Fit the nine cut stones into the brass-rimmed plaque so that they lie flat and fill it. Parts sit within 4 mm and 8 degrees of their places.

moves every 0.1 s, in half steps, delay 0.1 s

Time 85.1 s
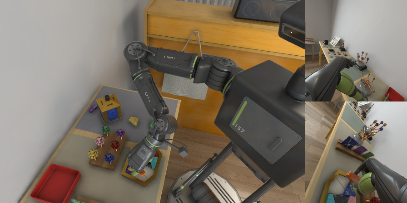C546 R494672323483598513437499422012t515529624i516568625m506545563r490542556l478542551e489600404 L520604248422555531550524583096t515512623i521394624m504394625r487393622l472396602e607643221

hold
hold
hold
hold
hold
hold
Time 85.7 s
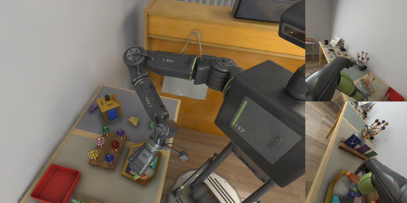C546 R494676323483598513437499422012t515529624i516568625m506545563r490542556l478542551e488602403 L520604248422555531550524583096t515512623i521394624m504394625r487393622l472396602e607643221

R500498503
hold
hold
hold
R507502499504498505500
R512508498508496509500
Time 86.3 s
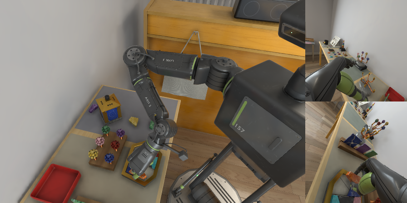C546 R494676323483598513437499422012t515529624i516568625m506545563r490542556l478542551e488602403 L520604248422555531550524583096t515512623i521394624m504394625r487393622l472396602e607643221

R509516498
R506518501
R505514506500498500500
R506510511500496500500
R499506506
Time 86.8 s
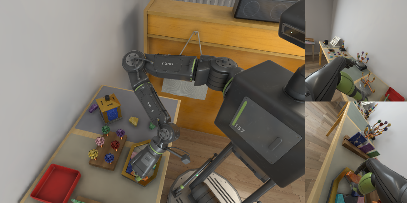C546 R496681324479597515439500420012t515529624i516568625m506545563r490542556l478542551e488605400 L520604248422555531550524583096t515512623i521394624m504394625r487393622l472396602e607643221

R493502501500504500500
hold
R499498498
hold
R501498502
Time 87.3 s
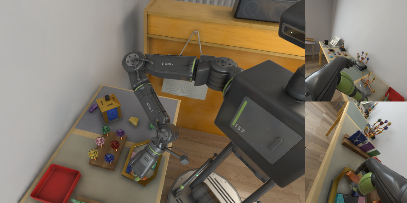C546 R494682324479597516438500421012t515529624i516568625m506545563r490542556l478542551e488606400 L520604248422555531550524583096t515512623i521394624m504394625r487393622l472396602e607643221

hold
hold
R503500500t501507499i501493499
R503502500t501500500i500499500
R503500500t500498500i500502500
R503496500t500496500i500504500
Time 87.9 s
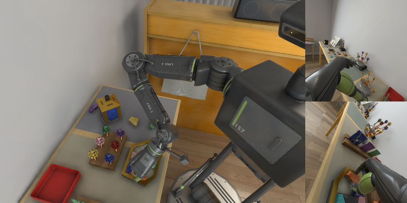C546 R495682324479597516438500421013t515528624i516569625m506545563r490542556l478542551e488606400 L520604248422555531550524583096t515512623i521394624m504394625r487393622l472396602e607643221

R503488500t499488500i500511500m500499503r500499502l500499501e497488500
R501478502t500485500i500514500m500500506r500497503l501498505e498482501
R501466502500496500500t500488500i500509500m500500506r500498506l500499504e502480512
R501454504499492498500m500500506l501498504e506472523
R499446506495482497500m500499505r500500503l500499504e512466547
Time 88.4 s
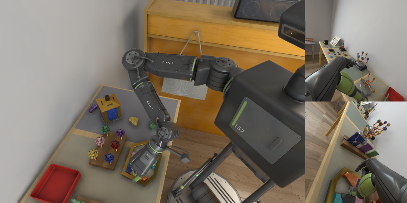C546 R495678324479597516439500421034t515513625i516582625m506544568r490540559l478540554e488603401 L520604248422555531550524583096t515512623i521394624m504394625r487393622l472396602e607643221

R501444507492472493500m500499504r500500502l501499504e524464568
R500444513491468495500m500500503r500500502e533470576
R500442516489466496500r500500502e540472575
R498438517490464500500r500500502l500500501
R499436518491464502500r500500502
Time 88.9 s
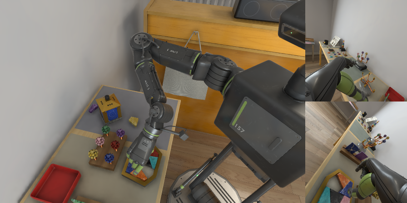C546 R494661326481598502464495407036t515511624i516582625m506544574r490540564l479539559e498593422 L520604248422555531550524583096t515512623i521394624m504394625r487393622l472396602e607643221

R499436524493466503500
R497434528494466505500
R496436537498464507500
R497438544500464510500
R496442552503466510500
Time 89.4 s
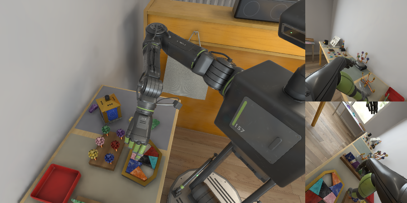C546 R493644334477597489497488401036t515511624i516582625m506544574r490540566l479539560e512594439 L520604248422555531551524583096t515512623i521394624m504394625r487393622l472396602e607643221

R493448562508466509500
R491458569513466507500
R491470574516466507500
R492480579519468505500
R491490582522470502500
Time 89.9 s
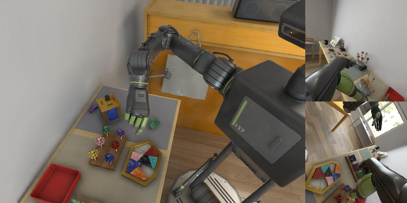C546 R490632352473596489529497404036t515511624i516582625m506544574r490540566l479539560e523601447 L520604248423555531551524583096t515512623i521394624m504394625r487393622l472396602e607643221

R490502580524470498500
R489512578526472497500
R489522576528472493500
R488532571527474489500
R490542564526474487500
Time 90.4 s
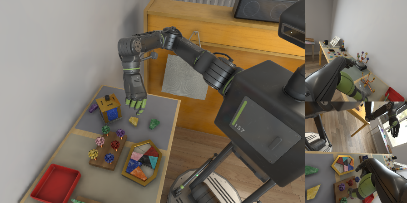C546 R487634371475597500551513415036t515511624i516582625m506544574r490540566l479539560e525602448 L520604248423555531551524583096t515512623i521394624m504394625r487393622l472396602e607643221

R491552559524474486500
R492560548522476482500
R493566539521476481500
R494568531519476479500
R494570525518478478500
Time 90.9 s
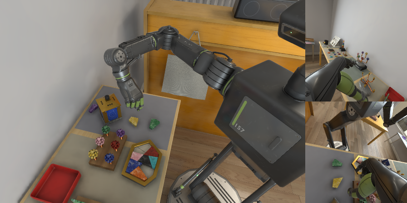C546 R484649387489598516573519434036t515511624i516582625m506544574r490540566l479539560e520600446 L520604248423555531550524583096t515512623i521394624m504394625r487393622l472396602e607643221

R495570517517480476500
R497572513516480475500e443486448
R498572510513480474500
R498568507511480476500
R500556503509484480500
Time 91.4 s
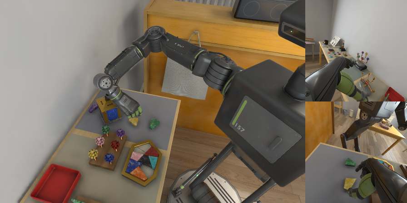C546 R483669392508595530588508452036t515511624i516582625m506544574r490540566l479539560e506596433 L520604248423555531550524583096t515512623i521394624m504394625r487393622l472396602e608643221

R500538500506490485500
R501518502504496492500
hold
hold
R503496497
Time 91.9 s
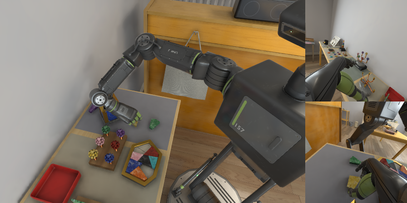C546 R482679393517592536592499460036t515511624i516582625m506544574r490540566l479539560e498599424 L520604248423555531550524583096t515512623i521394624m504394625r487393622l472396602e608643221

hold
hold
hold
R503498500
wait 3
R504496499
hold
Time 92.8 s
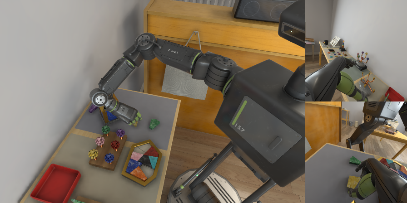C546 R483679393517592536592499460036t515511624i516582625m506544574r490540566l479539560e498599424 L520604248423555531550524583096t515512623i521394624m504394625r487393622l472396602e608643221

hold
hold
R501506502500498500500
R499516506500496500500
R500526503
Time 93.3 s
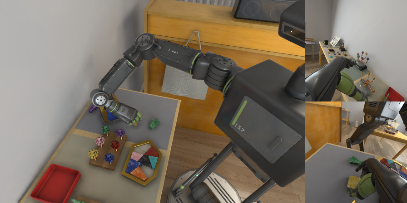C546 R483680394517592536592499461036t515511624i516582625m506544574r490540566l479539560e498599424 L520604248423555531550524583096t515512623i521394624m504394625r487393622l472396602e608643221

R500530500
R503526500
R503518500
R502508499
hold
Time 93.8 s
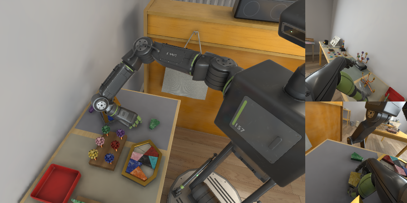C546 R482687394516592536592499461036t517511624i516582625m506544574r490540566l479539560e497602421 L520604248422555531550524583096t515512623i521394624m504394625r487393622l472396602e608643221

Rt497500500i499500500
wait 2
R503496500t498505500i500495500
R501492502
R501492502i500495500
R503494500t500504500i500495500
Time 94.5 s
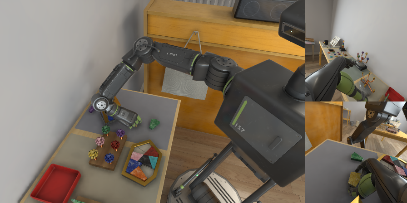C546 R482686394516592536592499462031t515514624i515579625m506544574r490540566l479539560e497602421 L520604248423555531551524583096t515512623i521394624m504394625r487393622l472396602e608643221

Rt500504500i500495500
Ri500495500
Rt500499500i500499500
R502496499t500505499i500495499m500500499
R502494499t501511498i501490498m500500497r500500497l501500498
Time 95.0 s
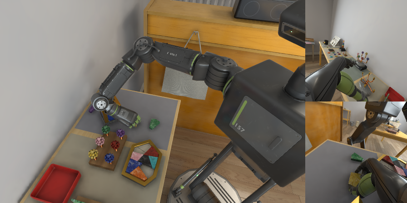C546 R482686394516592536592499461026t515517625i515574625m506544574r490540566l479539560e497602422 L520604248422555531550524583096t515512623i521394624m504394625r487393622l472396602e608643221

R504488499t501515497i501486497
R511470494m500500497r500500497l501500497
R520456489498504501500t501515497i502485497m500500497r500500497l501500497
R527458483500516500500t501514498m500500497r500500497
R531468481500528500500m500500497r500500497l500500498
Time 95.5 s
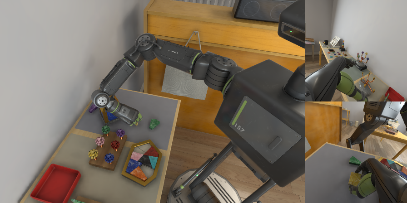C546 R486678392518592535590499457024t515519624i515573625m506544569r490540561l480539555e500599426 L520604248423555531551524583096t515512623i521394624m504394625r487393622l472396602e608643221

R531478481500536500500m500500497r500500497l500500498
R532482479500538500500
R532486476500536500500m500500497r500501498l500501498
R532488476500536500500
R534488475499536498500
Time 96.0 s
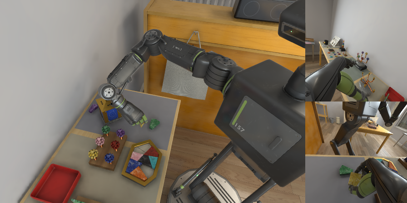C546 R493674386527592528573499432024t515519624i516573625m506544565r491540558l479540553e506599433 L520604248423555531551524583096t515512623i521394624m504394625r487393622l472396602e608643221

R534490475497536500500m500501498r499501499l500501499
R534492475498538501500
R532492476500538500500
R531492475500536500500r500501499l500501499
R531494472500536500500
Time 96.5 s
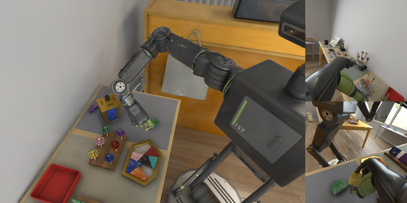C546 R502672379536592517544499410024t515519624i516573625m506545563r490541557l478541552e515600442 L520604248423555531551524583096t515512623i521394624m504394625r487393622l472396602e608643221

R530494471500536500500
R529494472498536501500t501515497r500502499e540510524
R527494470498536501500e540510521
R528496467500536500500e536510520
R525496467500536500500
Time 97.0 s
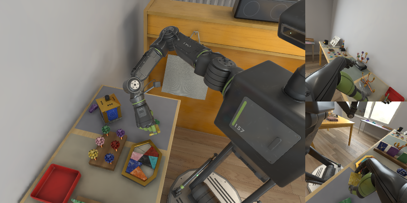C546 R510671370539592504511499401024t515519624i516573625m506545563r490543556l478542551e525602448 L520604248423555531551524583096t515512623i521394624m504394625r487393622l472396602e607643221

R524496466500536500500
R520496464498536501500
R517498463498536501500
R510500464500536500500
R500500464500536500500
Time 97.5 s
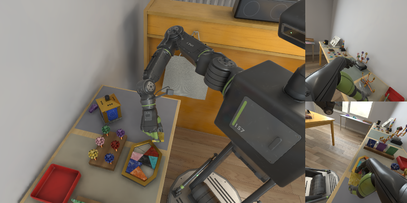C546 R515671360538592490477499403024t515519624i516573625m506545563r490543556l478542551e531603452 L520604248422555531550524583096t515512623i521394624m504394625r487393622l472396602e607643221

R485502471500538500500
R472504481500538500500
R467506494498536501500
R463508502498536501500
R462510507500536500500
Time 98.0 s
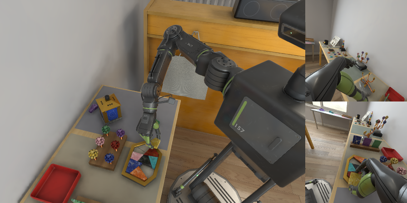C546 R507673354531592476442499418024t515519624i516573625m506545563r490543556l478542551e531602451 L520604248423555531550524583096t515512623i521394624m504394625r487393622l472396602e607643221

R465512510500536500500
R473510509500530500500
R484506505500520500500
R491502502501510502500
R498498501501504502500
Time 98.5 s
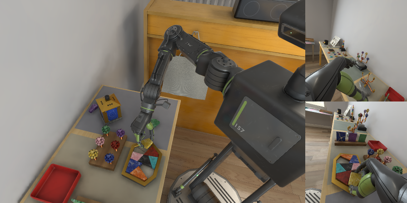C546 R500676356526592470425499433024t515519624i516573625m506545563r490543556l478542551e531602451 L520604248423555531550524583096t515512623i521394624m504394625r487393622l472396602e607643221

hold
hold
hold
R500502497501500502500
R496506495503500503500
R497510497
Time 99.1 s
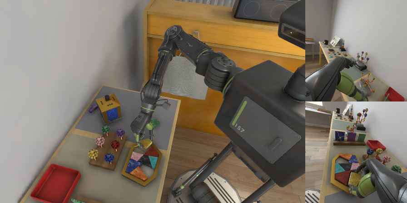C546 R499677356525592470425499434024t515519624i516573625m506545563r490543556l478542551e531602451 L520604248422555531550524583096t515512623i521394624m504394625r487393622l472396602e607643221

R500516497
R501516494
R499510493
R505504496e486496496
R510502502e497492500
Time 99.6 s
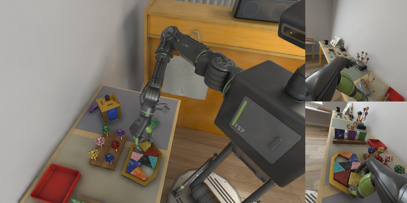C546 R498681354524593471425499434024t515519624i516573625m506545563r490543556l478542551e526602449 L520604248423555531550524583096t515512623i521394624m504394625r487393622l472396602e607643221

hold
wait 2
R503498500
hold
hold
R504500499t501511498i501489498
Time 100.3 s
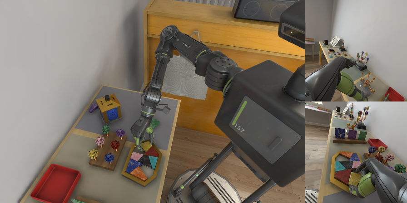C546 R499681355524593471425499434024t515519624i516573625m506545563r490543556l478542551e526601449 L520604248423555531550524583096t515512623i521394624m504394625r487393622l472396602e607643221

Rt500504500i500496500
Rt500499500i500501500
R502494499t500497500i500503500
R503488500t500495500i500505500
R501480502t500487500i500514500m500499505r500498504l500498504
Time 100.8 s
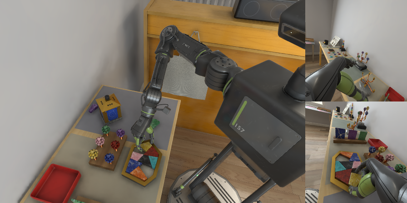C546 R500681355524593471425499434028t515517624i515575625m506545563r490543556l478542551e526601449 L520604248423555531550524583096t515512623i521394624m504394625r487393622l472396602e607643221

R497466503503500503500t500489500i500512500m500498507l500499503
R488454504503500507500t500493500m500498508r500498507l501498506
R479444506508498519500i500502500m500500506r500500504
R470438511513496528500m500501504r500500502l500500503
R461436516515496531500r500500502l500500502
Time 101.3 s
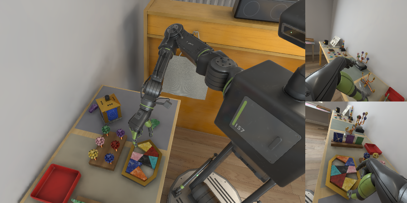C546 R495670356514596476426494433044t515506625i515588626m507543572r490541563l479539557e531600452 L520604248422555531550524583096t515512623i521394624m504394625r487393622l472396602e607643221

R454438519515496531500l500500502
R446438526514496533500m500500501r500500502
R439438529516496533500r500500502e515506506
R432444537517496530500
R427448541514494527500r500499501
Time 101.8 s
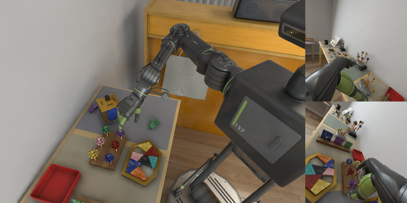C546 R479653364485598490433482428045t515506625i515588626m506544574r490541565l478539559e536600454 L520604248422555531550524583096t515512623i521394624m504394625r487393622l472396602e607643221

R424456546512492521500
R421464551513494516500
R420474557512494511500
R421482558510492510500e488502494
R421490561508492507500e480506491
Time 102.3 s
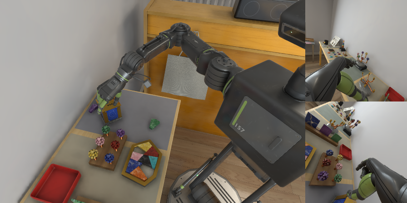C546 R454644380469595500441481421045t515506625i515588626m506544574r490540566l478539559e535600453 L520604248422555531550524583096t515512623i521394624m504394625r487393622l472396602e607643221

R421498564507492502500
R423510564507492497500
R426522565506492495500
R435536566507492492500
R443552564505492491500
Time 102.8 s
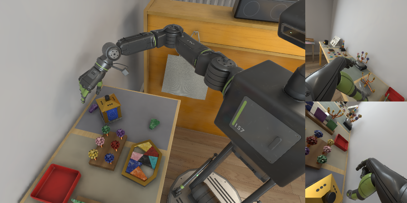C546 R434647396472596502446486417045t515506625i515588626m506544574r490540566l478539559e527599450 L520604248423555531550524583096t515512623i521394624m504394625r487393622l472396602e607643221

R457568555504492489500
R471580549505494491500
R485588543505494491500
R496588537507492492500
R505572529506494495500
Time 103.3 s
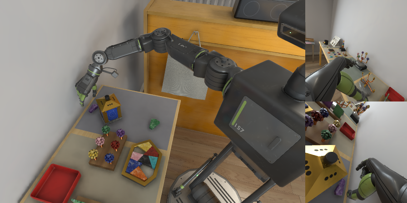C546 R425669410482598505452495413045t515506625i515588626m506544574r490540566l478539559e515601442 L520604248423555531550524583096t515512623i521394624m504394625r487393622l472396602e607643221

R511550520505496496500
R509522511
R505504503
hold
R503496497
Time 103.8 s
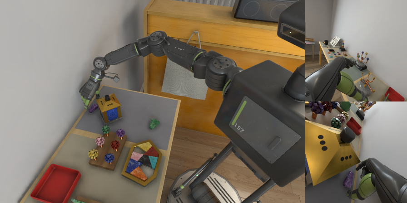C546 R426679414484599507454499411045t515506625i515588626m506544574r490540566l478539559e511603439 L520604248422555531550524583096t515512623i521394624m504394625r487393622l472396602e607643221

hold
hold
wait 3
R503496497
hold
R502496499
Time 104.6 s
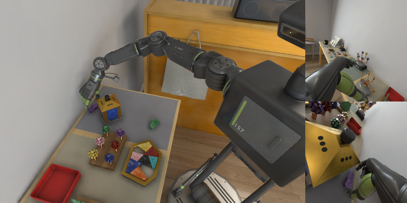C546 R426679414484599507454499411045t515506625i515588626m506544574r490540566l478539559e512603439 L520604248423555531550524583096t515512623i521394624m504394625r487393622l472396602e607643221

hold
hold
R502506499500496500500
R502516499501494502500
R503526500501496502500
R504530502500498500500
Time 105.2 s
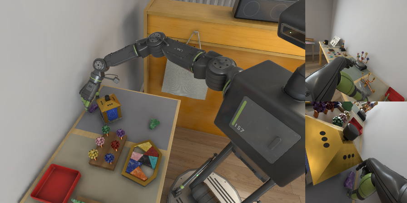C546 R426682413484598507456499410045t515506625i515588626m506544574r490540566l478539559e510604438 L520604248423555531550524583096t515512623i521394624m504394625r487393622l472396602e607643221

R503526500
R502516499
R503506500
hold
R503504500t500501500
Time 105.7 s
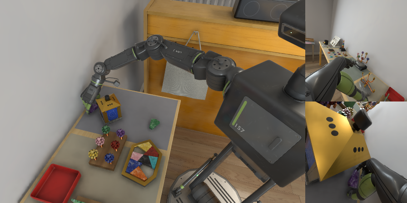C546 R426687414484598507457499410045t515505624i515588626m506544574r490540566l478539559e509606436 L520604248422555531550524583096t515512623i521394624m504394625r487393622l472396602e607643221

hold
hold
R504496499500502500500t500507500i500494500m500500499r500500499l501500499
R504490499t501513500i501488500m500500497r500500497l501500497
R503488500498502501500t501515499i501485499
Rt501515498i501486498m500500497r500500497
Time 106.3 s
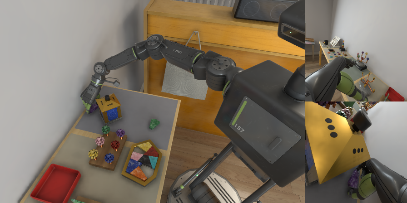C546 R426686414484598507456499410037t515511624i515582626m506544573r490540565l479539558e509606436 L520604248423555531551524583096t515512623i521394624m504394625r487393622l472396602e607643221

Rt500515498i500486498m500500497r500500497l500500498
Rm500500497l501500498
Ri501485498m500500497r500500497l501501498
Rt501514498m500500497r500500497l500501498
R503494497m500500497l500500498
